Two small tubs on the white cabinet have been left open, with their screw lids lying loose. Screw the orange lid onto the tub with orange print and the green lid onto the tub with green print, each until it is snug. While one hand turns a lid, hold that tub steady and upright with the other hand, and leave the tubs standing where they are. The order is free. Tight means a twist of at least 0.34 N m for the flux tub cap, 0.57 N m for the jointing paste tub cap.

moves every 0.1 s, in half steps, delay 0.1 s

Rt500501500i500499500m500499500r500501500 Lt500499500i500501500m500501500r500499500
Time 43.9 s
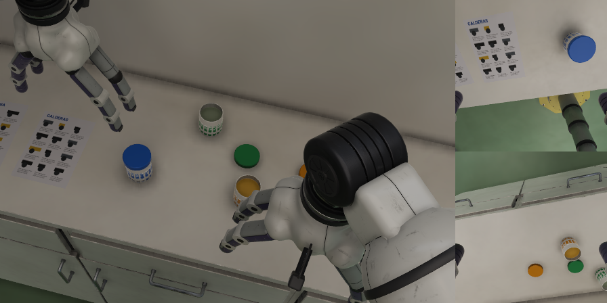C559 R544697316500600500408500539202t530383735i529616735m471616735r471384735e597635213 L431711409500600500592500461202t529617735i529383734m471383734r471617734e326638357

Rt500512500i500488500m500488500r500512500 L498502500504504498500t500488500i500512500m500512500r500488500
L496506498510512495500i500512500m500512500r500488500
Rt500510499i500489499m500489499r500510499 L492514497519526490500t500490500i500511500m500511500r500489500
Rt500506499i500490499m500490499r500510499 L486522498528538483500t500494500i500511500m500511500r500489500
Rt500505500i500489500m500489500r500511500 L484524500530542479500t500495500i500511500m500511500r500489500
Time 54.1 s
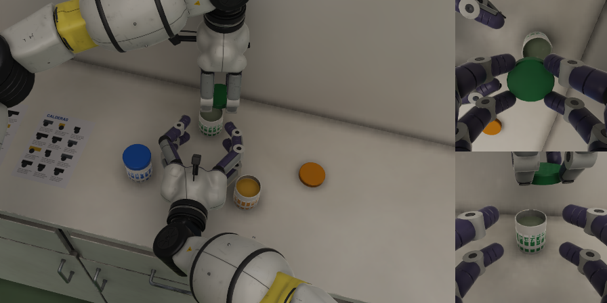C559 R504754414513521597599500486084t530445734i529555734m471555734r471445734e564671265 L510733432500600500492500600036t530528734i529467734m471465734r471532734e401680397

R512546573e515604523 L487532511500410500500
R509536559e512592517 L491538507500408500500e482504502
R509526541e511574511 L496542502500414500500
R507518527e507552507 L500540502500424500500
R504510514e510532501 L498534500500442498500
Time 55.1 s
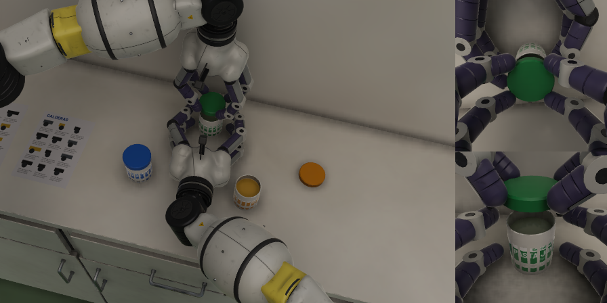C559 R506766433512521597599500487084t530445734i529555734m471555734r471445734e567699271 L507746434500600500406500533036t530528734i529467734m471465734r471532734e396682398

hold
hold
Rt500502500i500498500m500498500r500502500
Rt500505500i500495500m500495500r500505500
L500500500500498500500
Rt500505500i500495500m500495500r500505500
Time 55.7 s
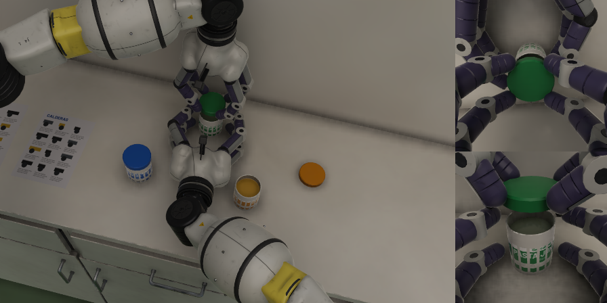C559 R506766433512521597599500487078t530449734i529552734m471552734r471448735e567699271 L507746434500600500406500533036t530528734i529467734m471465734r471532734e396682398

Rt500505500i500495500m500495500r500505500
Rt500505500i500495500m500495500r500505500
Rt500505500i500495500m500495500r500505500
Rt500505500i500495500m500495500r500505500
Rt500505500i500495500m500495500r500505500
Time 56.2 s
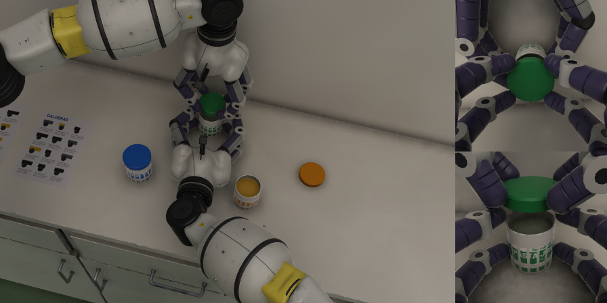C559 R507766433512521597599500487063t530456734i529545734m471545734r471456735e567699271 L507746434500600500405500532036t530528734i529467734m471465734r471532734e396682398

Rt500505500i500495500m500495500r500505500
Rt500501500i500498500m500498500r500502500
Rt500510497i500485496m500485496r500515496
Rt500519494i500473491m500472491r500527491
Rt500524492i500466488m500465488r500534488
Ri500467489
Rt500522493
hold
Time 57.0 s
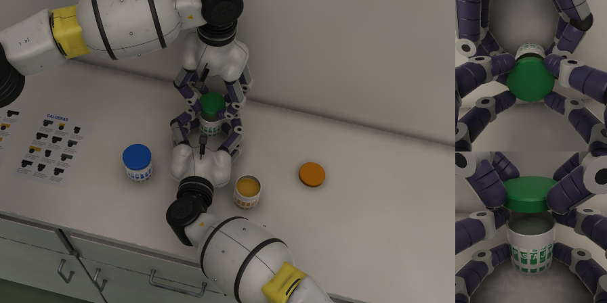C559 R507766434512521597599500487054t530461734i529540734m471541734r471459734e567699271 L507746434500600500405500532036t530528734i529467734m471465734r471532734e396682398

hold
Rt500483501i500510501
Rt500479502i500513502
Rt500479502i500514502m500467489
Rt500479500i500514501
Rt500479499i500514501
Rt500479499i500514501
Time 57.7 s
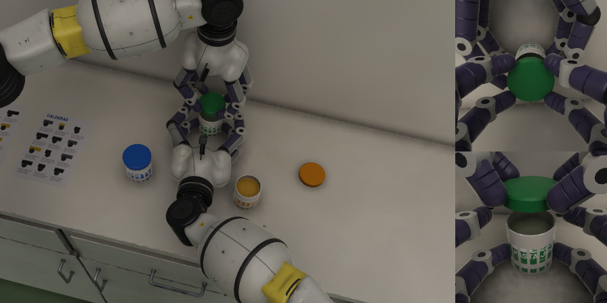C559 R506766433512521597599500487099t530432735i529557736m471541734r471459734e567699271 L507746434500600500405500532036t530528734i529467734m471465734r471532734e396682398

Rt500480498i500514500
Rt500485498i500514500
Rt500488499i500514499
Rt500493500i500514499
Rt500494500i500514498
